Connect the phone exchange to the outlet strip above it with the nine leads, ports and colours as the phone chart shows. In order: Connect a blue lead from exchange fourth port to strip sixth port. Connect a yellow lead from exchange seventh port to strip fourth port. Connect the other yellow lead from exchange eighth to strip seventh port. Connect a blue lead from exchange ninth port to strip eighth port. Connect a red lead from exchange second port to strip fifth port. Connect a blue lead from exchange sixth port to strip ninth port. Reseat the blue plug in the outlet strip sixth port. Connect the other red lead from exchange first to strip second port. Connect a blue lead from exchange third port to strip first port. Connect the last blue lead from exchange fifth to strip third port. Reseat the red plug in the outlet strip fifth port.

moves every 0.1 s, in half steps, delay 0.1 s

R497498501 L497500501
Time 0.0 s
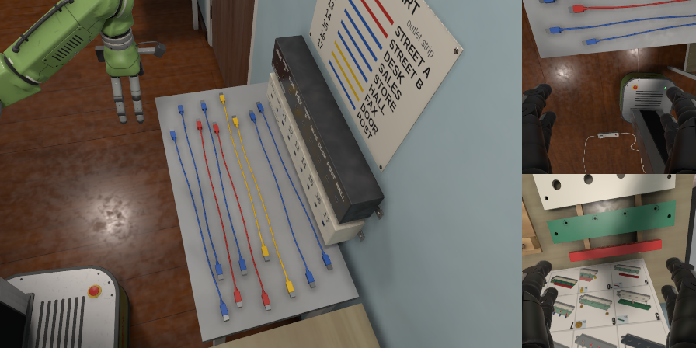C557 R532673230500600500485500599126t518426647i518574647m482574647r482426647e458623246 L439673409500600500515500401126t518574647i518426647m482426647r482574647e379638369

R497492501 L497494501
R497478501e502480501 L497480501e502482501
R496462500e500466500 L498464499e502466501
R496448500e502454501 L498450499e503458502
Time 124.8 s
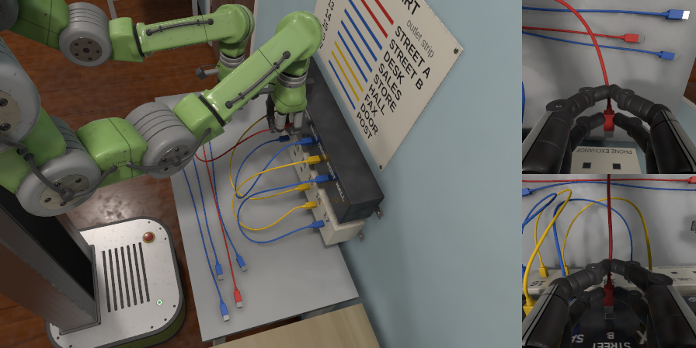C557 R526673392500600500473500596000t519498646i518507647m482511646r482488645e468630344 L496700432500600500470500595000t519505647i518495646m482489646r482512646e421637414

R509498502
R507498501
R507496501
R507494501
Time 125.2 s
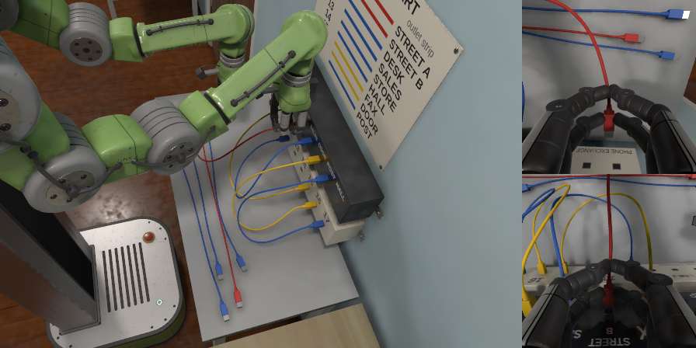C557 R529673393500600500473500596000t519498646i518507647m482511646r482488645e470630345 L496700432500600500470500595000t519505647i518495646m482489646r482512646e421637414

R507494501
R510496500
R514496501
R514498501
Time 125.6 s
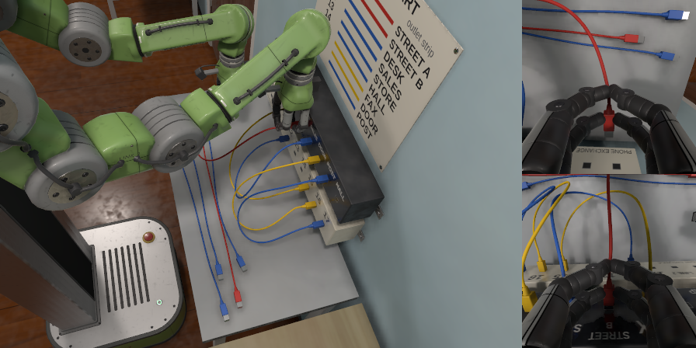C557 R530673393500600500473500596000t519498646i518507646m482511646r482488645e471629346 L496700432500600500470500595000t519505647i518495646m482489646r482512646e421637414

R512496502
R513496500
R514498501
R516498503
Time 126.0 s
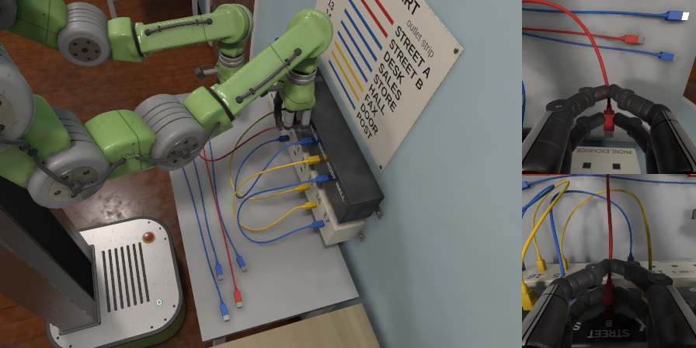C557 R531673393500600500473500596000t519498646i518507646m482511646r482488645e473628347 L496700432500600500470500595000t519505647i518495646m482489646r482512646e421637414

R513498503
R513496500
R514498501 L500500500
R516498503
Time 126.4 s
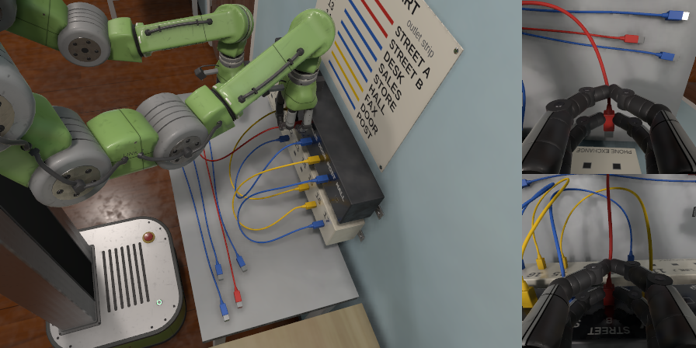C557 R531673394500600500473500596000t519498646i518507646m482511646r482488645e473628347 L496699432500600500470500595000t519505647i518495646m482489646r482512646e421637414

R517498504
R520498504
R520498504
R503500500
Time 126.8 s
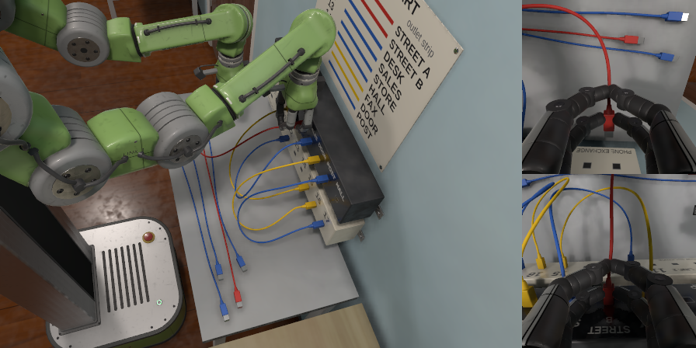C557 R532673394499600500473499596000t519498646i518507646m482511646r482488646e474627348 L495699432500600500470500595000t519504647i518495646m482489646r482512646e421637414

hold
R506500502500500500500
hold
hold
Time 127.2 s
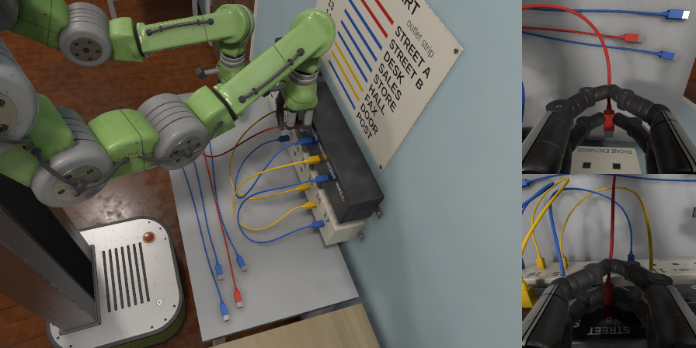C557 R532673394499600500473500596000t519498646i518507646m482511646r482488646e473628347 L496700432500600500470500595000t519504647i518495646m482489646r482512646e421637414

hold
R503498500
R500498497
R497498497
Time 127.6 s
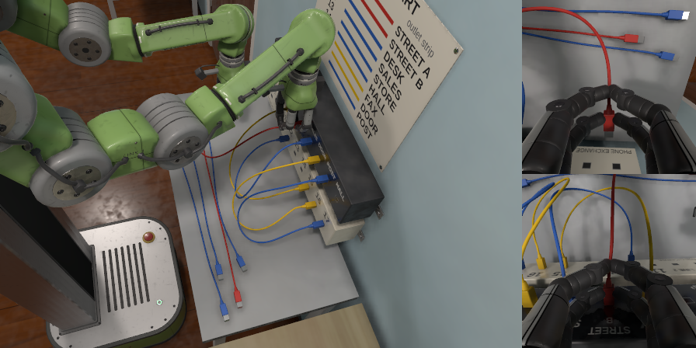C557 R531673393500600500473500596000t519498646i518507646m482511646r482488646e473628347 L496700432500600500470500595000t519504647i518495646m482489646r482512646e421637414

R494498498
hold
hold
hold
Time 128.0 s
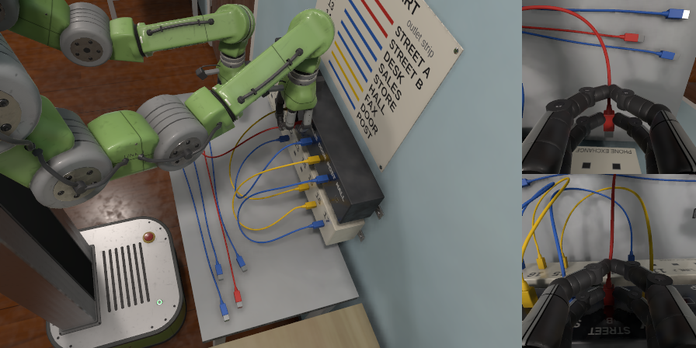C557 R531673393500600500473500596000t519498646i518507646m482511646r482488646e472628347 L496700432500600500470500595000t519504647i518495646m482489646r482512646e421637414

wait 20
Rt500529479i500460469m500460472r500540473
R497496497t500514490i500476485m500475486r500525487
R497494497t500493498i500500497m500497498r500504498
R494490498t499484500i500512500m500507501r500494501
R490484497t499484501i500513501m500508501r500493501
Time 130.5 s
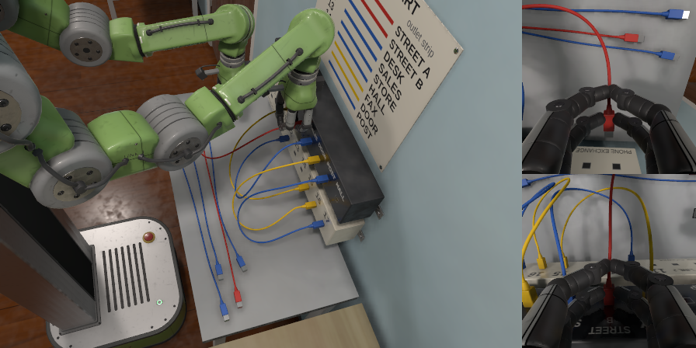C557 R531672393500600500473500596000t519495646i518506646m482512646r482488646e472628347 L496700432500600500470500595000t519504647i518495646m482489646r482512646e421637414

R482478493t500490502i500511502m500508500r500493501 L503498497
R463474485m500504500r500497500 L522504492
R445474473500504500500m500501500 L545508485500502500500
R436488456500516500500m500499500r500501500 L563512479500504500500
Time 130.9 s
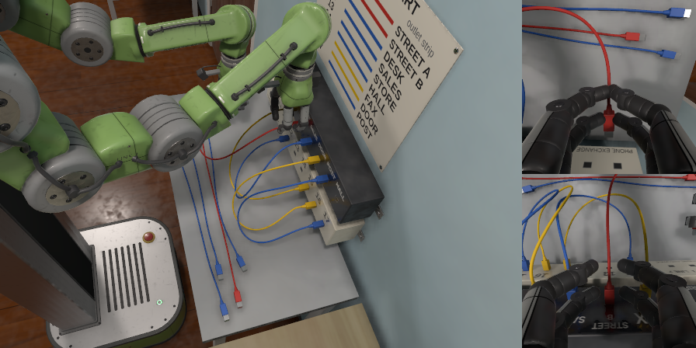C557 R526668391501600501473500596021t519481647i518518646m482520647r482481647e467628343 L499701431500600500470500596000t519504647i518495646m482489646r482512646e426637414

R437506441499526502500 L572512478
R448522434499532502500 L560508487500502497500
R460530434499536502500 L541502497
R469534439497538503500 L520500501
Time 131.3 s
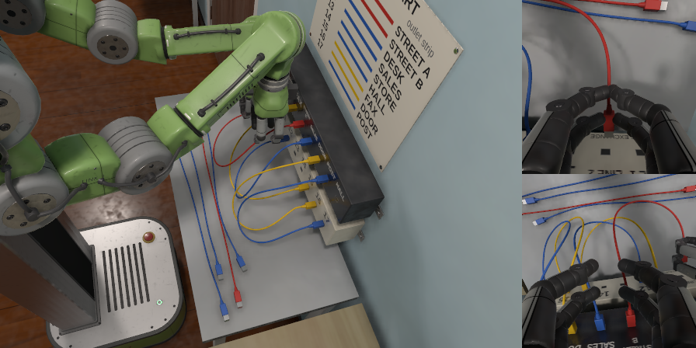C557 R515669381501600501489499599021t519481647i518518646m482519647r482481647e458633336 L512703428499600500472500596000t519504647i518495646m482489646r482512646e436635415

R474534443497538503500
R476536444499536502500
R476536447499534502500
R482530455499530502500
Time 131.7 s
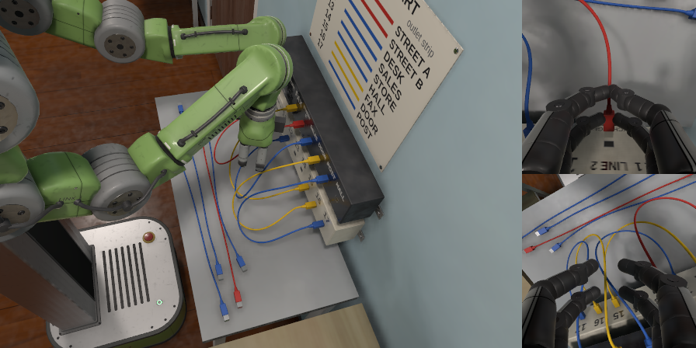C557 R509677368500600500519500598021t519481647i518518646m482519647r482481647e448641326 L514703428500600500472500596000t519504647i518495646m482489646r482512646e438635415

R488522467500522500500
R491512482500512500500 L500498500
R497504495
hold
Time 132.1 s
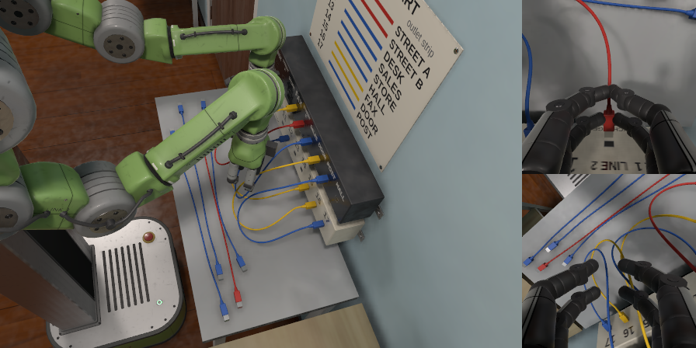C557 R507681362500600501532499595021t519481647i518518646m482519647r482481647e445644323 L515703428500600500472500596000t519504647i518495646m482489646r482512646e438635416

hold
hold
hold
R496498499
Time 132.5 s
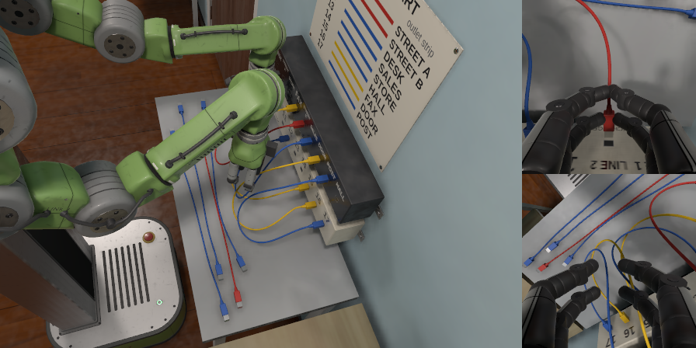C557 R507681362500600500532500595021t519481647i518518646m482519647r482481647e445643323 L515703429500600500472500596000t519504647i518495646m482489646r482512646e438635416

L496498499
hold
hold
hold
